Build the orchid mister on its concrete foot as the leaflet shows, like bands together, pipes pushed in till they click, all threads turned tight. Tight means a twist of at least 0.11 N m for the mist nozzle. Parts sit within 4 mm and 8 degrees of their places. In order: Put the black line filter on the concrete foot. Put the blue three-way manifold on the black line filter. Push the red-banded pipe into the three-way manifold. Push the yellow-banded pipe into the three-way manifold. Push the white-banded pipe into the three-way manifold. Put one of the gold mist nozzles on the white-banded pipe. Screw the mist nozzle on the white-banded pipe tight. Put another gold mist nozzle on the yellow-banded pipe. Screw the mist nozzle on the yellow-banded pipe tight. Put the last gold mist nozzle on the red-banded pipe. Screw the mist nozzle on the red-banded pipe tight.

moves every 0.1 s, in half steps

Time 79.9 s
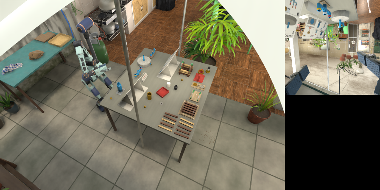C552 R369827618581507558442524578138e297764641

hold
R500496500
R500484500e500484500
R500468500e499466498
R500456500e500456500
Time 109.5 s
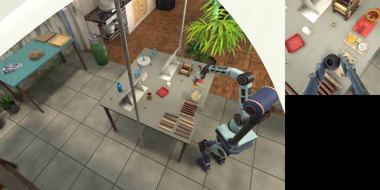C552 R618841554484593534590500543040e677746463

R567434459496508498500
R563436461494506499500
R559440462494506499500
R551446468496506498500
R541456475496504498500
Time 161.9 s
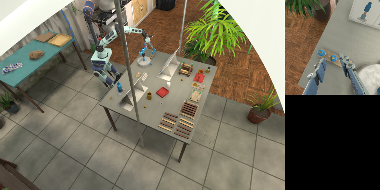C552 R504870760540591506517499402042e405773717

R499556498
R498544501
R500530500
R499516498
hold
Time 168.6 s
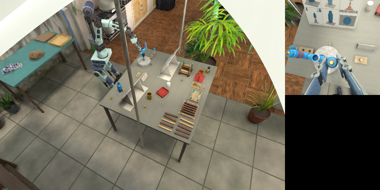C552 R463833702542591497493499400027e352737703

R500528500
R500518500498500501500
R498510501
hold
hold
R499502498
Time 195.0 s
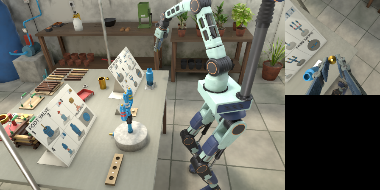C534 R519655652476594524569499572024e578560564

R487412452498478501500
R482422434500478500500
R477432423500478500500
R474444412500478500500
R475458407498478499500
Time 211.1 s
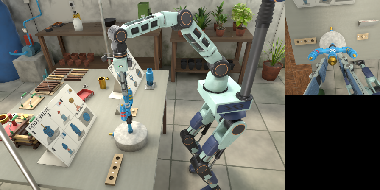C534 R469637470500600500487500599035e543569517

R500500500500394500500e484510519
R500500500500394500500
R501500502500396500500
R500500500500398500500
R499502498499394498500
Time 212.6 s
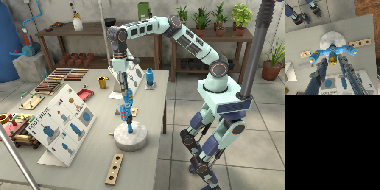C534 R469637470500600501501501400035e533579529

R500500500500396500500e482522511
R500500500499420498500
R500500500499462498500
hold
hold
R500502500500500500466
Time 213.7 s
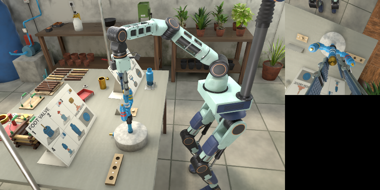C534 R469637470501600500546500411024e530583531

R500500500500524500500
R500500500501568502500
R500500500501596502500
R498500501500604500500
R498500501502606499500e511486489
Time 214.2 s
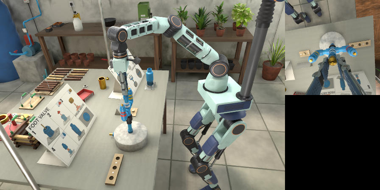C534 R469637470501600500485500401024e533579529

R500500500502606499500
R501500502502604499500
R499498502502606499500
R498498501502604499500
R501498502502606499500e511488487
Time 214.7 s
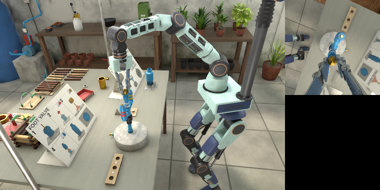C534 R469637470501600500412501452024e537574525

R501498502502604499500
R501498502502604499500
R500498500502606499500
R501498502502604499500
R501498502502604499500e509492487
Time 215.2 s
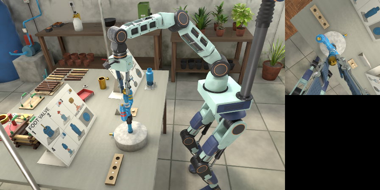C534 R469638470501600500418500557024e541570521

R501498502500604500500
R498498501500604500500
R500498500502606499500
R500498500502606499500
R501498502501604502500
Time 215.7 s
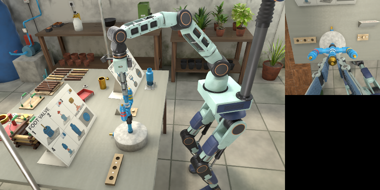C534 R469638470501600500494500600024e543568516

R501498502501606502500e510494489
R500498500502606499500
R498498501502604499500
R500498500502604499500
R500498500501606502500
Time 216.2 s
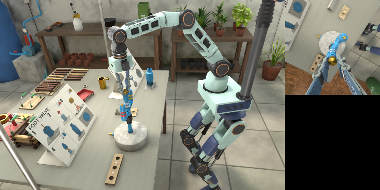C534 R469638470501600500586499551024e546567512

R500498500500606500500
R500498500500604500500
R500498500502604499500
R500498500502606499500e503498489
R498496501500606500500
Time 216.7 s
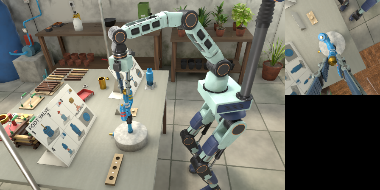C534 R469638470501600500589500453024e548566508

R498496501500580500500
R498496501500536500500
R498496501500508500500
hold
hold
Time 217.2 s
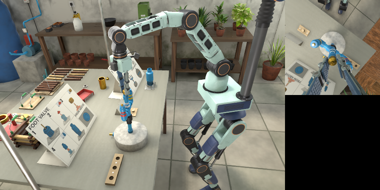C534 R469638470501600500566500425024e548566507

R498496501501500502510
hold
hold
hold
R502502499499474498500
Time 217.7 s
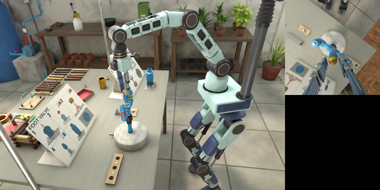C534 R469637470500600501566500425034e549565507

R502502499499432498500
R500500500500404500500
R500500500500396500500
R501500502500396500500
R500500500500394500500e491506521
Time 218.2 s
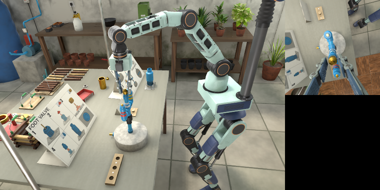C534 R469637470500600501600500499034e547566510

R500500500500396500500
R500502500499396498500
R500502500499394498500
R500500500498396501500
R500498500498394501500
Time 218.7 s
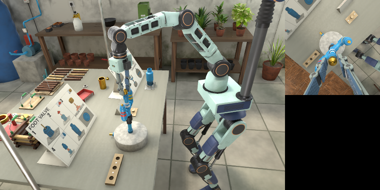C534 R469638470501600501563499578034e545567514

R500500500500396500500
R500502500500394500500e484510519
R501502502500394500500
R501500502500396500500
R500500500500396500500
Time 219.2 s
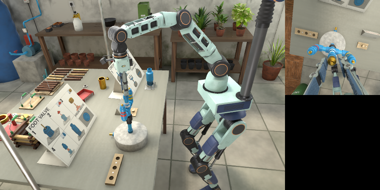C534 R469638470500600500467500594034e542569519

R499500498500396500500
R500500500500394500500e484512519
R500500500500396500500
R500502500499396498500
R500500500500396500500
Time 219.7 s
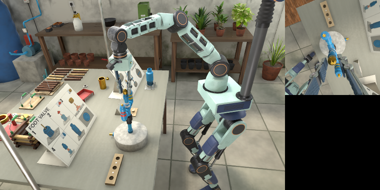C534 R469638470500600500403500523034e539573523

R500500500500396500500
R502500499500394500500e484516517
R500502500500394500500
R498502501500394500500
R500500500499394498500
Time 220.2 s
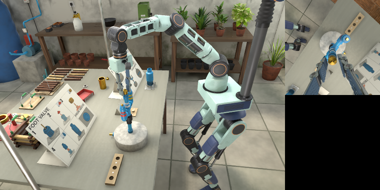C534 R469638470500600501436501423034e535576527

R502500499499396498500
R500500500498396501500e486520516
R500500500498394501500
R501502502500394500500
R500500500500418500500
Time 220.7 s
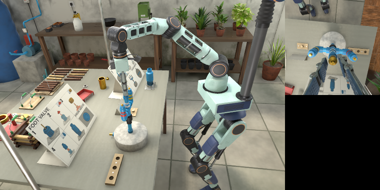C534 R469638470500600500530500405034e531581531

R500500500500462500500
hold
R499500498500500500500
R499500498500500500466
R500500500
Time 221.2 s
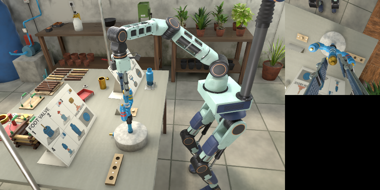C534 R469638470500600501546500411034e531582531

hold
hold
hold
hold
R500500500500524500500
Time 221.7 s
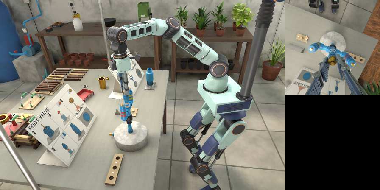C534 R469638470500600501546500411024e531582531

R500500500500570500500e505490497
R500500500500600500500
R501500502500606500500
R500500500502608499500
R500500500502608499500e513486486
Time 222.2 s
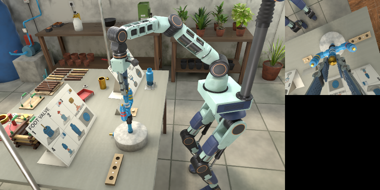C534 R469638470501600500462500407023e534578528

R498500501502610501500
R501498502502608499500
R500498500500608500500
R500498500500608500500e511488487
R500498500502610499500
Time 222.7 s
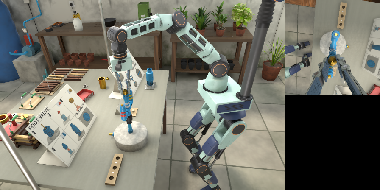C534 R469638470501600500403500475023e538574525

R500498500502610499500
R500498500502608499500
R501498502500608500500
R500498500501610502500e511488489
R500498500500610500500
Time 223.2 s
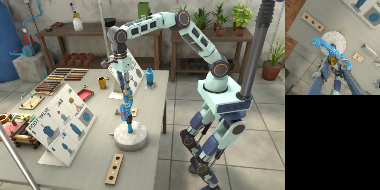C534 R469638470500600500438500578023e541570520

R498498501500608500500
R498498501502608499500
R500498500502606501500
R500498500501608502500
R499498502501610502500
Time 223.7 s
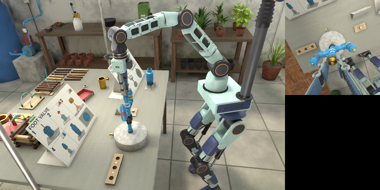C534 R469638470501600500525499597023e544568515

R498498501500610500500e505496488
R498498501500608500500
R501498502500608500500
R500498500502596501500
R498498501502574499500
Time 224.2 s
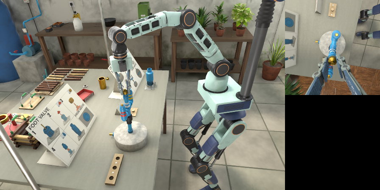C534 R469638470500600500598499520023e547566511

R498498501500558500500
R501498502500554500500
R500498500500556500500
R500498500500554500500
R498498501500542500500
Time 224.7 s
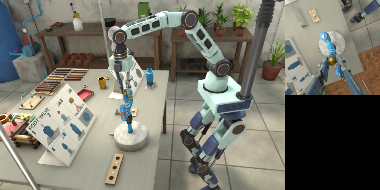C534 R469638470501600500594499467023e548566508

hold
R498498501501506502500
hold
hold
R498498501500500500515
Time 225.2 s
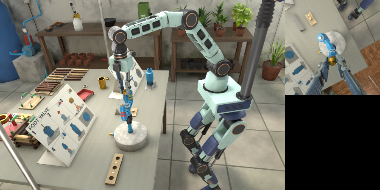C534 R469638470500600500591500458023e548566508

hold
hold
hold
R502500499500478500500
R502500499500438500500e493504514
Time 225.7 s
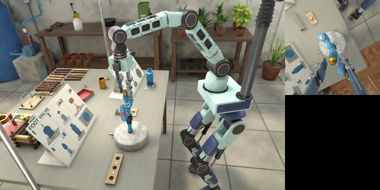C534 R469638470500600500592500460038e548566508

R500500500500410500500
R498500501500404500500
R500484500500424500500
R502456499500464500500
R502426499501484502500
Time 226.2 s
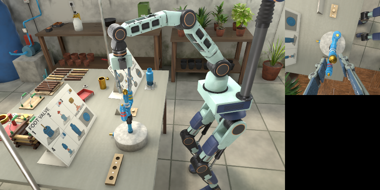C534 R469633470500600500595500531038e547566511

R502406499503478503500
R500396500506466507503
R499396502507456511500
R503402518508448512504
R507414542509440512500
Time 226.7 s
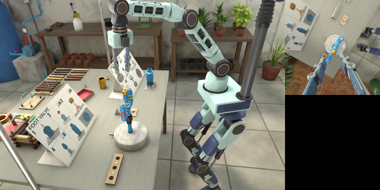C534 R469606472492600503578505562043e549566508

R509432570509438512500
R512464590508442512500e567450565
R513494600508442512504
R514518598508442514500
R510546576508442514500
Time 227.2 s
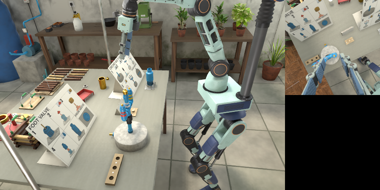C534 R472599495477597502531506595047e568553523

R507572548509444512500
R502582524509452510500
R500572506506462507500
R500554500503474505500
R500540500503482505500
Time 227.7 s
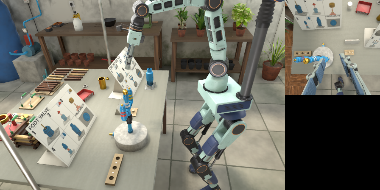C534 R473618502469595496490501599047e580550525

R502526499503488503500
hold
R500502500
hold
hold
B499499501
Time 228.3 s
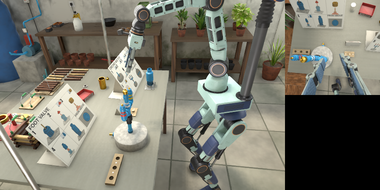C534 R473621502468595496485499599047e581549525

B497498503
B493496506
B489493510
B486490514
B483488517
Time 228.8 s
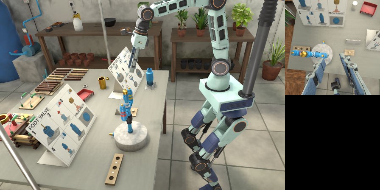C534 R478621502468595495482499598047e585549528

B479485520
B476483523
B473481527
B470479530
B467476533
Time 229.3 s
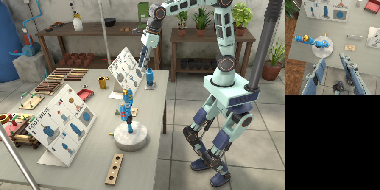C534 R492621501469595492473499596047e597549537

B464474536
B461472538
B459470541
B457468543
B455467545
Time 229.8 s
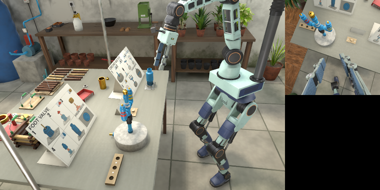C534 R518621504470595487457499590047e613549555

B452465547
B450464549
B449462551
B448461553
B446460554
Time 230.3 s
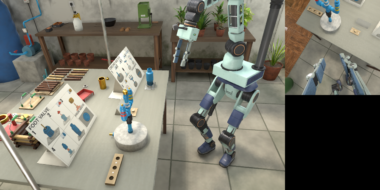C534 R547621513473595481440499580047e630549581

B446460554
B445458556
B444458557
B442457557
B443458556
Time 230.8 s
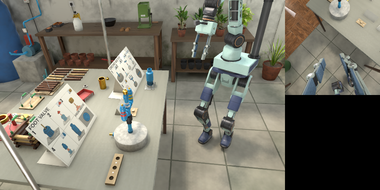C534 R576621529478595476424499565047e642549613

B444458557
B444457557
B443457557
B444458556
B445459556
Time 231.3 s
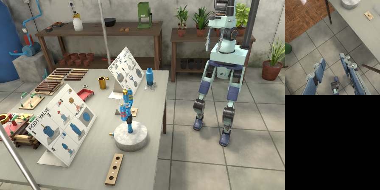C534 R599621549483595472413499549047e648549648

B446460555
B447461553
B448461552
B450463549
B452465548
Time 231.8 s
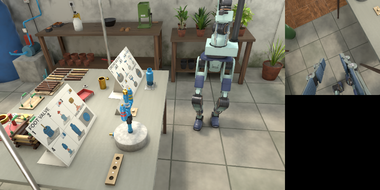C534 R618621573489594469405499531047e646549680

B453466546
B456468544
B459470541
B461472539
B463473536
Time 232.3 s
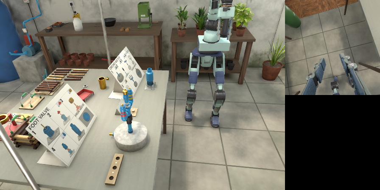C534 R631621598495595468401499513047e639549706

B466475534
B469478531
B472481528
B474482525
B477484522
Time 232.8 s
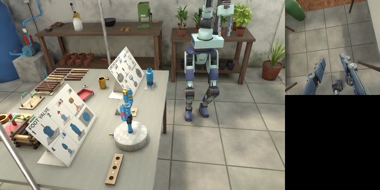C534 R636621614499594467400499502047e633549723

B481487519
B485489515
B488491512
B491494508
B495497505
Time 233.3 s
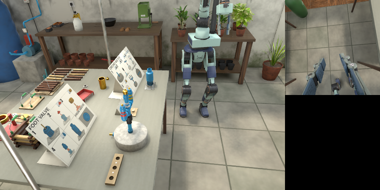C534 R637621621500594467400499497047e628549731

B498499501
B496496493
B489490482
B482484470
B475478460
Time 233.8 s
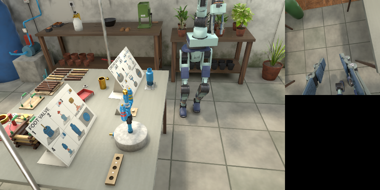C534 R627621625498595468400499502047e623549736

B470474453
B467471447
B464469442
B462467439
B461467438
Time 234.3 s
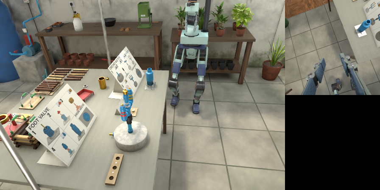C534 R579621652491595469403499525047e603549757

B464469442
B466471445
R500500500500500500500 B470475452
B475479460
B482484470
